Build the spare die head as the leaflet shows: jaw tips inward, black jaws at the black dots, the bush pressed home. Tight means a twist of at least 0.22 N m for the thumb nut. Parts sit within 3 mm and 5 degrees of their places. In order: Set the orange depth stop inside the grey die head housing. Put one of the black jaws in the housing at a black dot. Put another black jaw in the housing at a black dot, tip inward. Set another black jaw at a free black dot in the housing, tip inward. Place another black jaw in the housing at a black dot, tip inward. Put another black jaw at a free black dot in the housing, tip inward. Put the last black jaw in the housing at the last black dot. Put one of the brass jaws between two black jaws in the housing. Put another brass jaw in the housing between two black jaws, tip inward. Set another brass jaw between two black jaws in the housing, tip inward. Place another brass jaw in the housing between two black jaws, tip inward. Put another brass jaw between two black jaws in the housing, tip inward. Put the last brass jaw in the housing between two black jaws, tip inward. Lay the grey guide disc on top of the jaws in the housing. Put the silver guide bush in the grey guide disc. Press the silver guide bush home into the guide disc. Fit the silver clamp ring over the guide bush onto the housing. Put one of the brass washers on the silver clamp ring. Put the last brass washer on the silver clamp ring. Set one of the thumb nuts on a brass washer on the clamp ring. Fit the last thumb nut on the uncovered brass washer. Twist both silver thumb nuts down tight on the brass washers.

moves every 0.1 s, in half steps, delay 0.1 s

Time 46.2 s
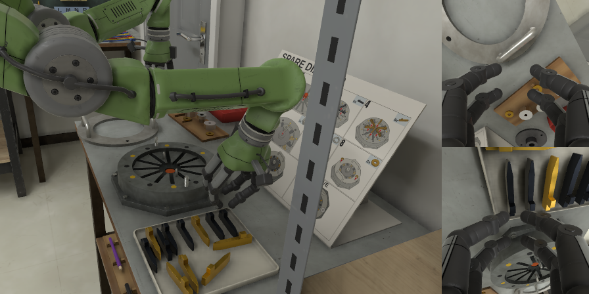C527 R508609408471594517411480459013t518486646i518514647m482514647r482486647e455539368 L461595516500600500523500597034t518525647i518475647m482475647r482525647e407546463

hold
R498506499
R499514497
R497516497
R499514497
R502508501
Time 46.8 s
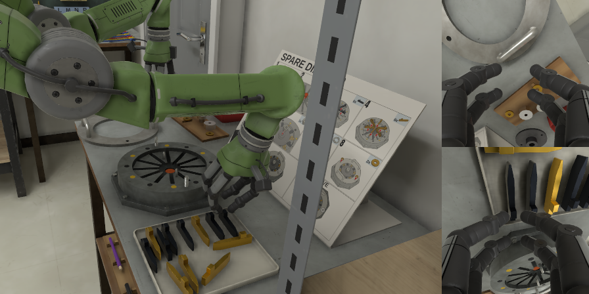C527 R508612408471594517411480459013t518486646i518514647m482514647r482486647e455540368 L461595516500600500523500597034t518525647i518475647m482475647r482525647e407546463

R505504502
R504502502
hold
hold
R499498497
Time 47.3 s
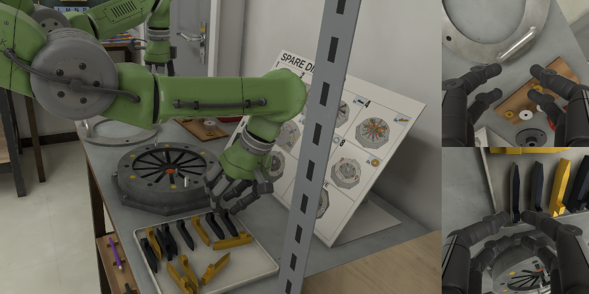C527 R509613409471594517411480459013t518486646i518514647m482514647r482486647e456540368 L461595516500600500523500597034t518525647i518475647m482475647r482525647e407546463

Rt500502500i500497500m500497500r500503500
Rt500505500i500495500m500495500r500505500
Ri500494500m500495500r500505500
Rt500505500i500494500m500494500r500506500
Rt500499500i500499500m500494500r500506500
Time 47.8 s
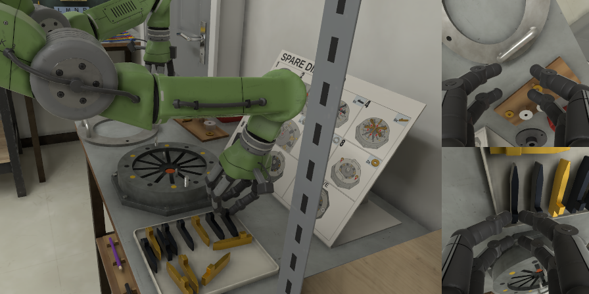C527 R509613409471594517411480459005t518489647i518511648m482509647r482491647e456540368 L461595516500600500523500597034t518525647i518475647m482475647r482525647e407546463

Rt500504498i500493497m500495498r500505498
Rt500513494i500480490m500484491r500516491
Rt500521489i500471483m500474483r500526483
R498498499t500523487i500468480m500472481r500528481
R498488499t500522488m500472482r500528482
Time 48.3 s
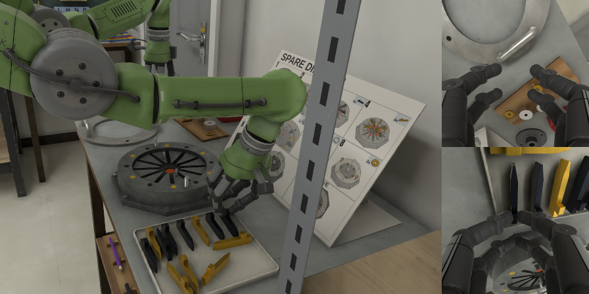C527 R509613409471594517411480459002t518491646i518509646m482505645r482495645e456540368 L461595516500600500523500597034t518525647i518475647m482475647r482525647e407546463

R497476501
R495456507500502500500
R488444517501508498500
R476450544500518496500
R462464571499528493500
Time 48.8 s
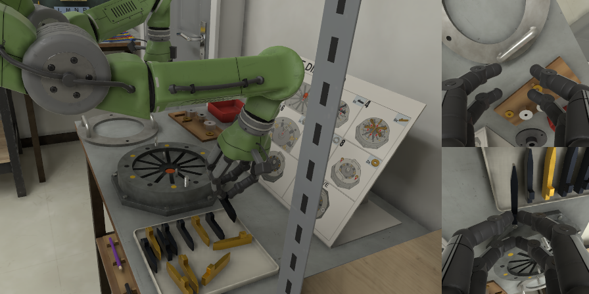C527 R506603414474595519408482466002t518491646i518509646m482505645r482495645e452539368 L461595516500600500523500597034t518525647i518475647m482475647r482525647e407546463

R454480585498538490500
R454492589499544488500
R453496591498546486500
R453496591497548488500
R454498589496546489500
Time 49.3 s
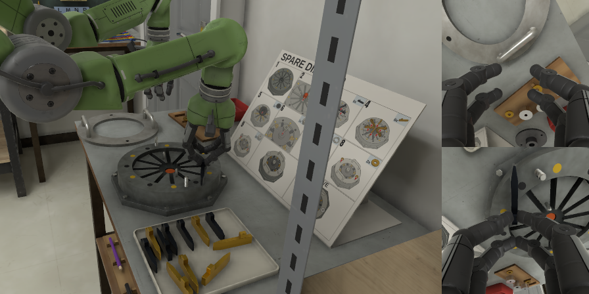C527 R493600441496597522401494509002t518491646i518509646m482505645r482495645e441544372 L461595516500600500523500597034t518525647i518475647m482475647r482525647e407546463

R455498587496540489500
R459498578497532492500e490494537
R465500565498524495500e495490535
R474506543499514497500
R486512522
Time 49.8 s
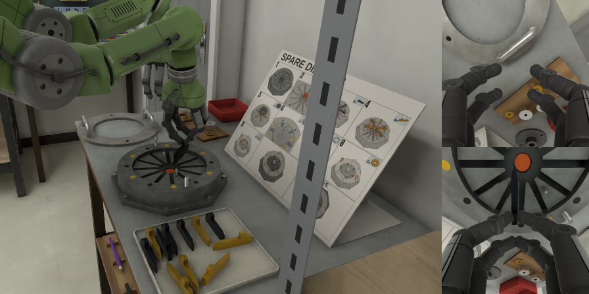C527 R484601458506598518405500532002t518491646i518509646m482505645r482495645e439543381 L461595516500600500523500597034t518525647i518475647m482475647r482525647e407546463

R494508508
hold
hold
hold
R497500497503496499500
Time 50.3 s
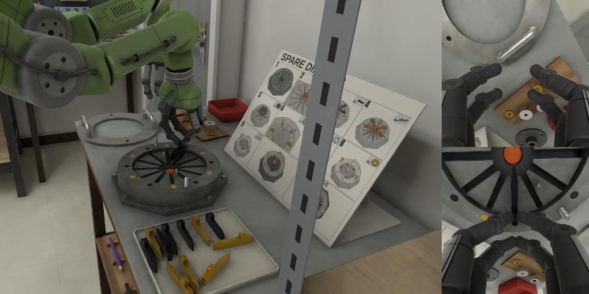C527 R484602459506598519405500531002t518491646i518509646m482505645r482495645e439544382 L461595516500600500523500597034t518525647i518475647m482475647r482525647e407546463

R497504497
R497508497502496501500
R499512497
R499512497500500500500
R499512497
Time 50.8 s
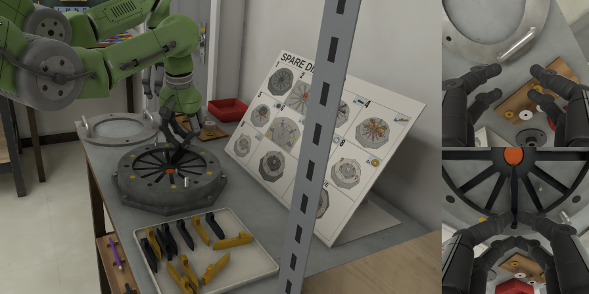C527 R484605459506598520404500529002t518491646i518509646m482505645r482495645e439544381 L461595516500600500523500597034t518525647i518475647m482475647r482525647e407546463

R500512500
R501508503
R499504502
hold
hold
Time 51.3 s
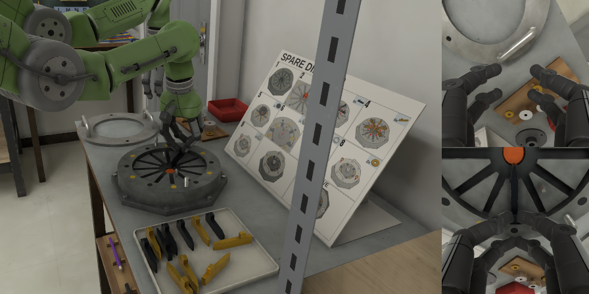C527 R484607460506598520404500529002t518491646i518509646m482505645r482495645e439545382 L461595516500600500523500597034t518525647i518475647m482475647r482525647e407546463

hold
Rt500511495i500483492m500485492r500515492
R498498499498500499500t500499500i500499500m500499500r500501500
Ri500501500m500501500r500499500
R499496497502500501500t500499500i500501500m500501500r500499500
R499486497t500499499i500502499m500501499r500499499
R501472494t500498499i500502499m500502499r500498499
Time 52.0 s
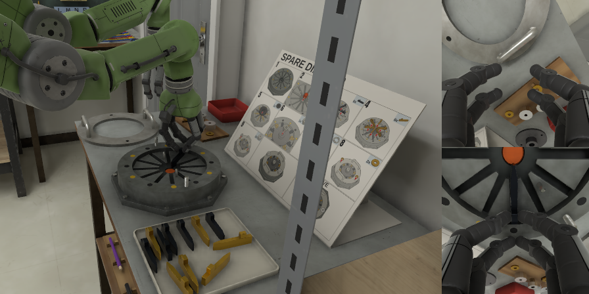C527 R484607460505598520404499529007t519488646i518511647m482507646r482493646e439545382 L461595516500600500523500597034t518525647i518475647m482475647r482525647e407546463

R507462475500496500500t500498500i500503500
R516460450502488501500m500504501r500496501
R522474425504478506500m500505501r500495501
R528490407505468509500
R534498399504462511500m500503501r500497501
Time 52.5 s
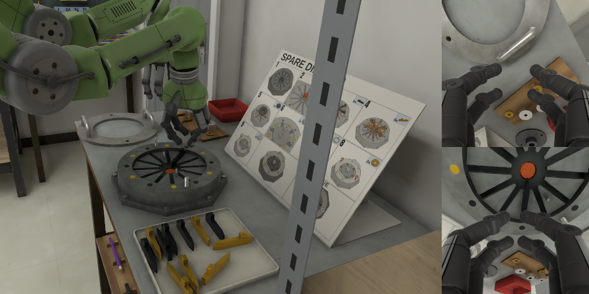C527 R488599448500597523402496517011t519486646i518514647m482512646r482488646e438544373 L461595516500600500523500597034t518525647i518475647m482475647r482525647e407546463

R534500399502458510500
R530502402501454512500
R530502402501454512500
R531504400501456512500
R530510404500460511500
